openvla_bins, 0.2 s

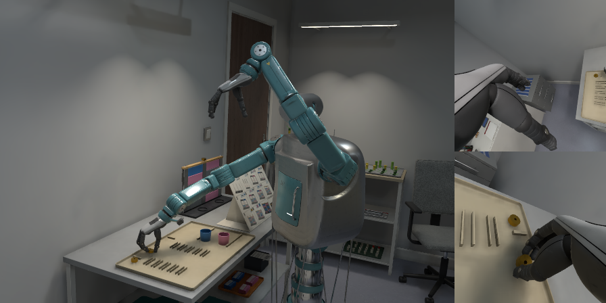R -329 408 1684, -12 98 15, -93 -5 -37, 21, tips 16 19 126, 21 54 121, 4 55 118. L 4 -124 1338, -3 98 19, 94 -3 35, 96, tips 15 12 123, 21 -106 124, 4 -106 125. Base. Camera 750, 4 -98 -18

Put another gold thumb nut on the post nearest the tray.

128 108 125 128 126 127 17 128 128 128 128 127 128 129 129 129 128 128 128 128 128 128 255 128 128 128 128 128 128 128 128 128 128 128 128
